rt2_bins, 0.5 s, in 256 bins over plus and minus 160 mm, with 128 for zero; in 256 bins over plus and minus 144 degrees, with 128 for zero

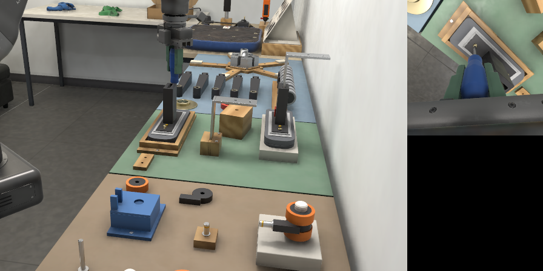R 640 -35 941, 0 0 -100, -12 -99 0, 27. Base. Camera -200 -957 1267, 67 63 -40, 70 -72 3

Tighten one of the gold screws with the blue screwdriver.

0 128 127 128 128 128 182 255 128 128 128
